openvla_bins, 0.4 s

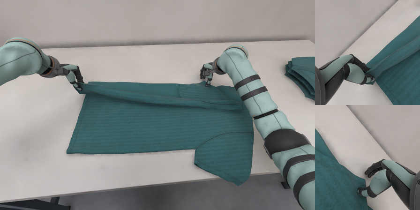R 214 -111 681, -3 63 78, -14 -77 62, 40, tips 12 13 104, 18 65 105, 3 65 105. L -287 -70 563, 15 69 71, -9 72 -68, 0, tips 13 -30 106, 19 -42 105, 4 -39 105. Base. Head -5 38. Camera 1271, 2 -63 -78

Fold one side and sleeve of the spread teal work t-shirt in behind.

128 124 125 128 128 128 126 128 128 128 128 128 128 128 128 128 128 128 129 128 128 128 0 128 128 128 128 128 128 128 128 128 128 128 128 128 128
